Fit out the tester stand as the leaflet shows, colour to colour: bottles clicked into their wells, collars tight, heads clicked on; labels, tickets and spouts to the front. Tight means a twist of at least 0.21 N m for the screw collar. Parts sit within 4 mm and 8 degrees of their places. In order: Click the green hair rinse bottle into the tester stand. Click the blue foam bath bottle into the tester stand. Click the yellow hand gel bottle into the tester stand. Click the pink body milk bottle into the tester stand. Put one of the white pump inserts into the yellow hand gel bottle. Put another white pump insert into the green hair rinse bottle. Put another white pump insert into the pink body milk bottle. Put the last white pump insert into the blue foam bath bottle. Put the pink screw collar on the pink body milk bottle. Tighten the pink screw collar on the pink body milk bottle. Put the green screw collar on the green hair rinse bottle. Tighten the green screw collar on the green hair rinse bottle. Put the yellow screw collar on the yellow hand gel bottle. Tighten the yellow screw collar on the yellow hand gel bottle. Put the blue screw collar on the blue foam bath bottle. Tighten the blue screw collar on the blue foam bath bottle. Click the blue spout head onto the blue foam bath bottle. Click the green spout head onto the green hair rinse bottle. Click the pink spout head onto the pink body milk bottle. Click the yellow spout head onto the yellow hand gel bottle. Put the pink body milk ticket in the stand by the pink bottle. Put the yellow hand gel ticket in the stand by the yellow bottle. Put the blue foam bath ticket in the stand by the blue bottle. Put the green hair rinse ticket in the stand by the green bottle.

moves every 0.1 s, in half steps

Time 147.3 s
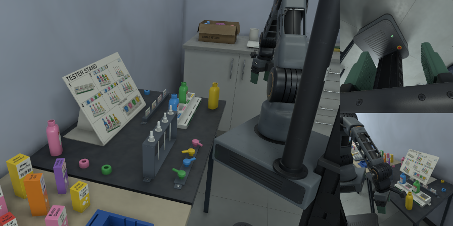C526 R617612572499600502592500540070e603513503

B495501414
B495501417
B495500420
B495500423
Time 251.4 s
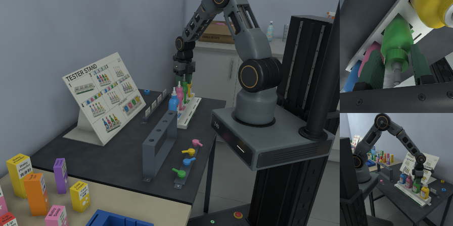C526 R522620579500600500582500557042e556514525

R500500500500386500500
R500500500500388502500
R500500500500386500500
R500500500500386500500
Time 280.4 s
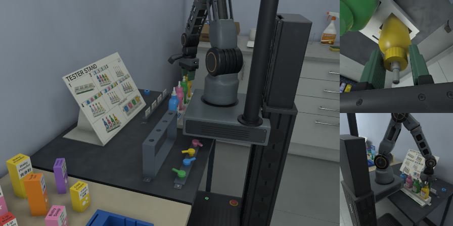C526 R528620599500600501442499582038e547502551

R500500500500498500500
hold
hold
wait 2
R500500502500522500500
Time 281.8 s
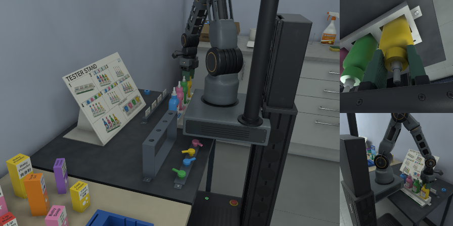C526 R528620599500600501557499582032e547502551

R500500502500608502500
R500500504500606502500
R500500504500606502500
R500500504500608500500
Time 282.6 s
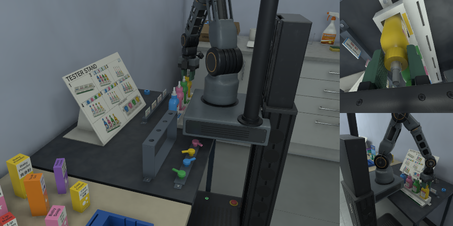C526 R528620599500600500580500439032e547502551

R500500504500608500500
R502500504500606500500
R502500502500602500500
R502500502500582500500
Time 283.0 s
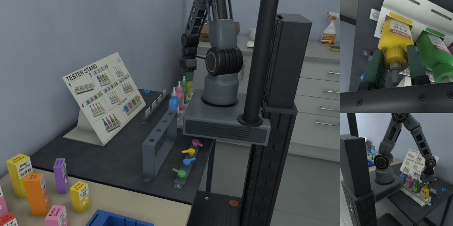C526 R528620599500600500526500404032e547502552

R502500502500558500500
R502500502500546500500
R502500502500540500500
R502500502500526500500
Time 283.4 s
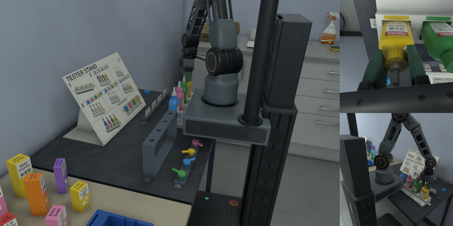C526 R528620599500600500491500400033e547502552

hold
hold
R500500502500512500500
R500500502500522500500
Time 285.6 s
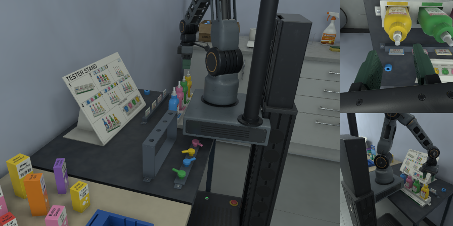C526 R525604601499600501496501400049e550499542

R453508522500426500500
R451518524500422500500
R451526524500422500500
R451532524500422500500
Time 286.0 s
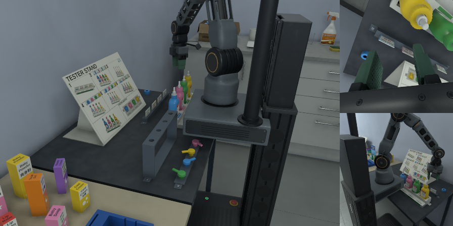C526 R516607605500600500542500409049e544502549

R451536524500422500500
R451538524500422500500
R451542524500422502500
R451544524500422502500
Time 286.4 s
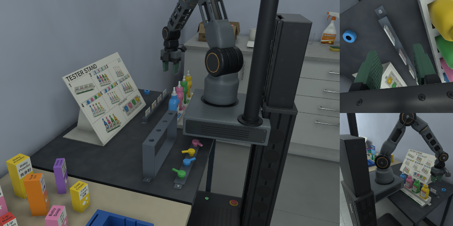C526 R504615610500600500588500452049e536507558

R451544524500422502500
R451544524502422500500
R451546524502422500500
R451546524500422500500
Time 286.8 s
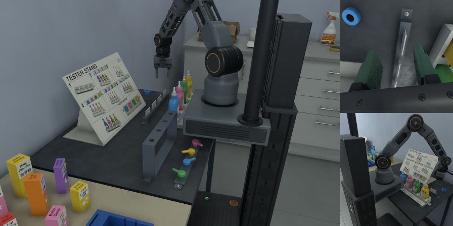C526 R494625615500600500600500507049e528515566

R451546524500422502500
R451546524500422502500
R451546522500422500500
R451546522500424500500
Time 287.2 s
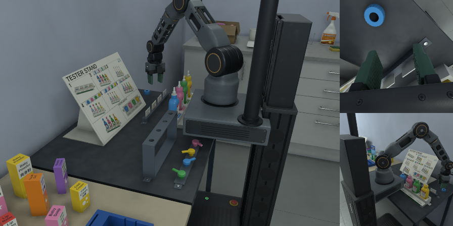C526 R484635620500600500581500559049e521525572

R451546522500424502500
R455542522502430502500
R465532518502444500500
R475522511500462500500
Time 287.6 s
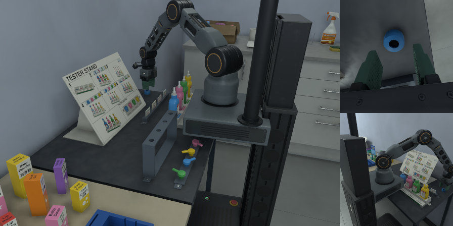C526 R475643625500600500543500590049e514536577

R488512505500480500500
hold
hold
hold
hold
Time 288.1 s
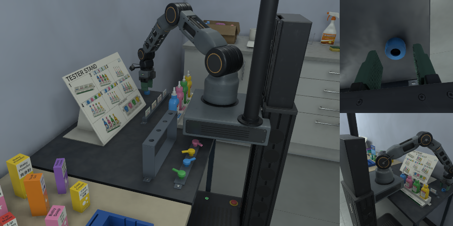C526 R473645625500600500535500594049e513538577

R500512498
R500524498500500502500
R500532498
R500530500500500500474
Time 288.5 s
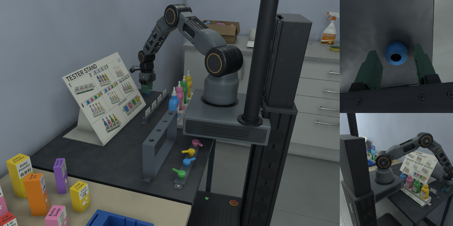C526 R473649625499600500535500594049e513540578

R500518500
hold
R500500500
hold
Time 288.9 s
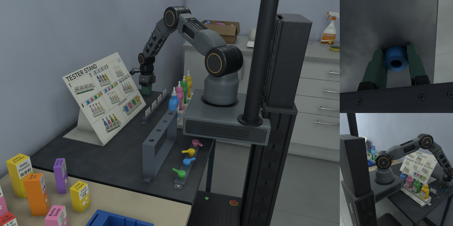C526 R473651625500600500535500594032e512542579

hold
R500498498
R500486496500496500500
R498470492500490500500
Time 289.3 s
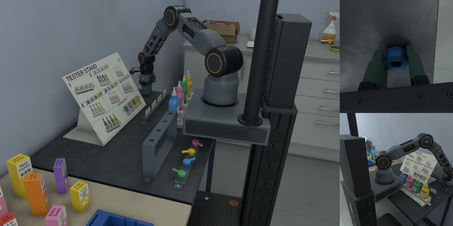C526 R473649625500600500533500594032e512541578

R497458480500476500500
R494454464500460500500
R491446449500444500500
R489438439500434500500
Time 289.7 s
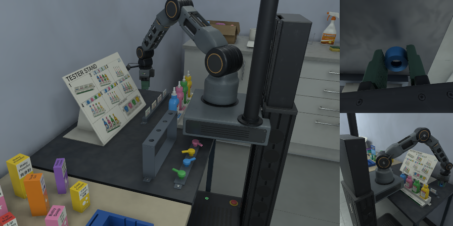C526 R472641618499600501508499600032e513532573

R491432435500428500500
R491434435498426500500
R489438435498428498500
R489442435500428498500
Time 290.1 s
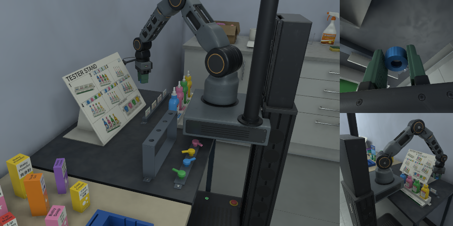C526 R469626603500600501451499587032e516520562

R489448433500426500500
R489452435498426500500
R489458435498428500500
R489462435500428500500
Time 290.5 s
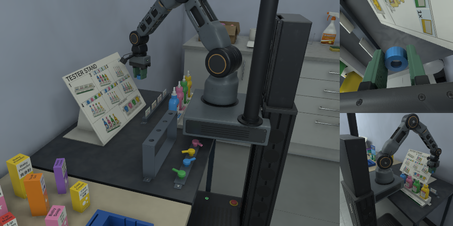C526 R467616589500600500413499550032e519512552

R491468435500428500500
R491472435500428500500
R489476435498426500500
R489478435498426500500
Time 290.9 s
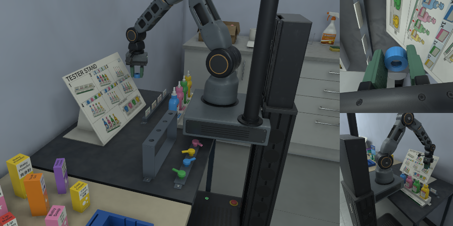C526 R465611577499600501400499506032e523507544

R489480435500426500500
R489482435500428500500
R489486435500428498500
R489488435498428498500
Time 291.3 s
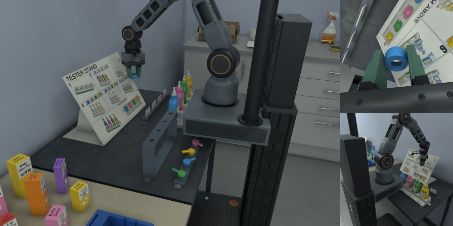C526 R463607562500600501414501449032e525505538

R491488437498430500500
R491486441500434500500
R492490456500448500500
R496494470498466500500
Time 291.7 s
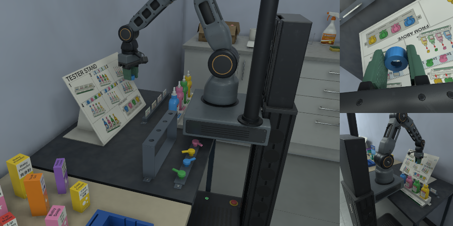C526 R461604551500600501443501418032e526503533

R499498486498482500500
hold
hold
hold
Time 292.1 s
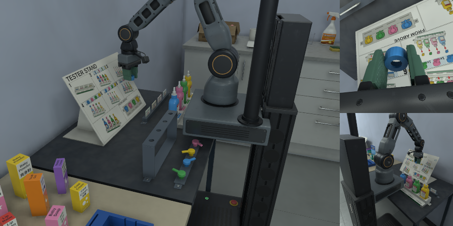C526 R461604550500600500447500415032e526503532

B497500500
B487500500
B472500500
B458500498
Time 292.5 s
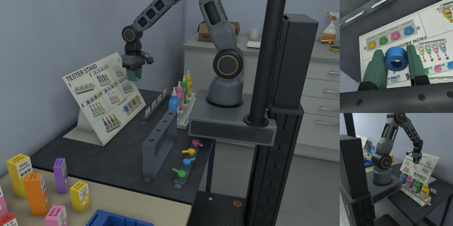C526 R468604548500600500448500415032e531503531

B447500497
B441500497
B438500498
B439501498
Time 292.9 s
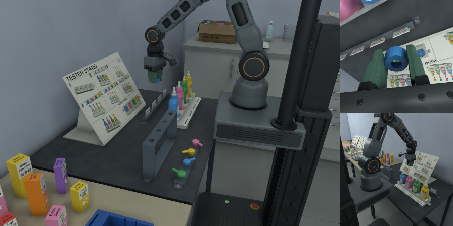C526 R492604543500600500447500415032e554503526

B444501499
B453500501
B466500503
B481500501
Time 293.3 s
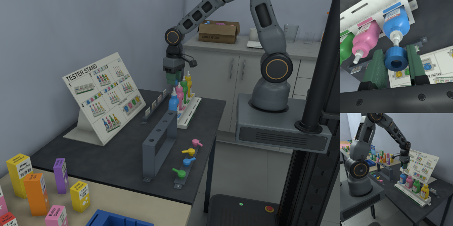C526 R509604539500600500447500415032e573503521

hold
hold
hold
hold
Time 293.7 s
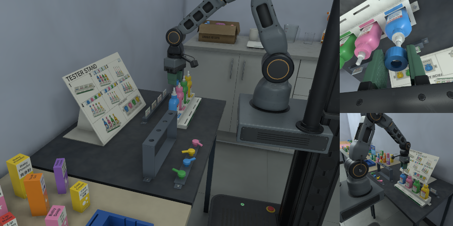C526 R510604539500600500447500415032e575503521

hold
hold
R498508498 B500500500
R498518496
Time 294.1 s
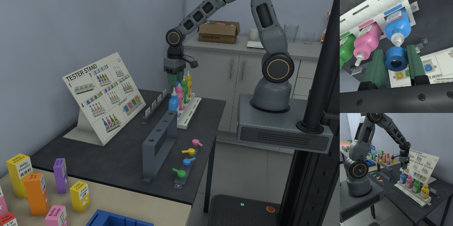C526 R510605539500600500447500415032e575503521

R498528496
R498534496
R498536498
R500536500
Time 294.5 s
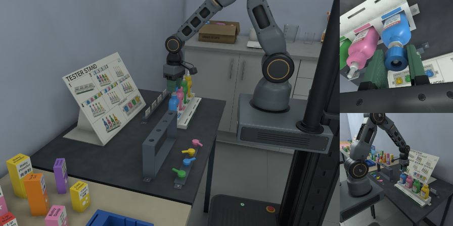C526 R509612538500600500447500415032e571505522

R500532500
R500526500
R500520500
R500518500500504502500
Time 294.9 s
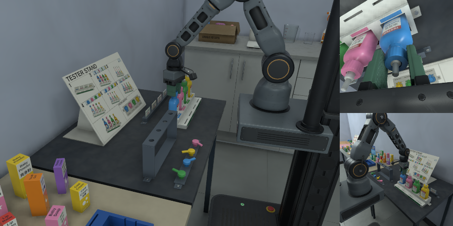C526 R509618538500600500447500415032e567507523

R500512500500522500500
R498504500500546500500
R498504500500574500500
R498504500500596500500
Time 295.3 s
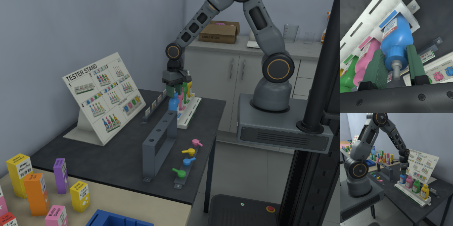C526 R509618538500600500424500435032e567508523

R498504500500608500500
R498504500500612500500
R498504500500612500500
R498504500500610500500
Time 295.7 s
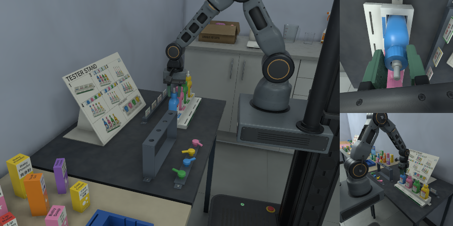C526 R509618538500600500401500517032e567508523

R498504500500610500500
R498504500500612500500
R498504500500612500500
R498504500500610500500
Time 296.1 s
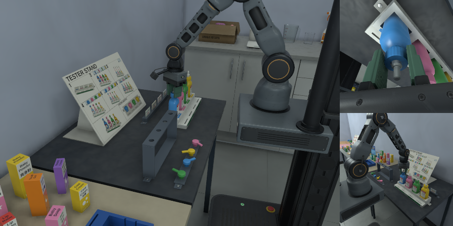C526 R509619538500600500443500582032e567508523

R498504500500610500500
R498504500500610500500
R498504500500612500500
R498504500500612500500
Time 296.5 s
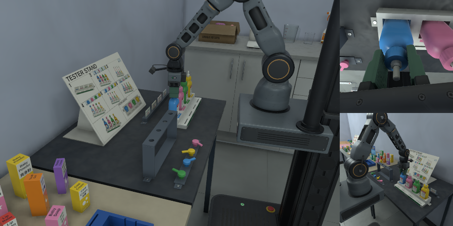C526 R509619538500600500508500600032e567508523

R498504500500612500500
R498504500500610500500
R498504500500610500500
R498504500500612500500
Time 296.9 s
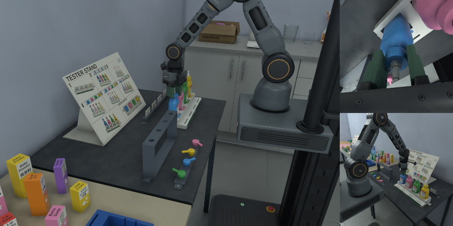C526 R509619538500600500576500565032e567508523

R498504500500612500500
R498504500500610500500
R498504500500610500500
R498504500500610500500
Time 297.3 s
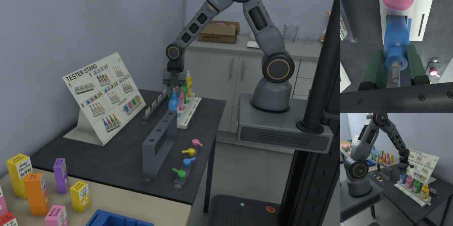C526 R509619538499600500598501482032e566508523

R498504500500612500500
R498504500500610500500
R498504500500610500500
R498504500500612500500
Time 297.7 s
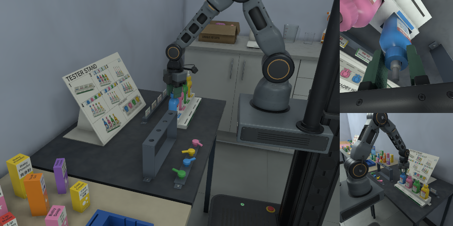C526 R509619538500600500564501423032e566508523

R498504500500612500500
R498504500500604500500
R498504500500566500500
R498504500500526500500
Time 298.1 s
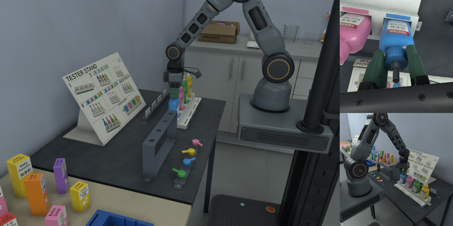C526 R509619538500600500501500400032e566508523

R498504500500506500500
hold
hold
R498500500
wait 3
R500500500
hold
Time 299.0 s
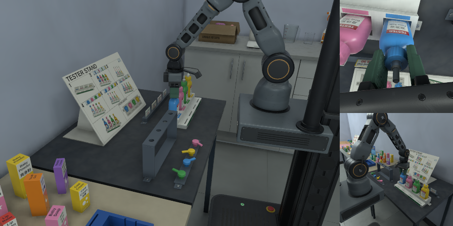C526 R509619538500600500500500400032e566508523

hold
hold
R500500500500500500510
hold
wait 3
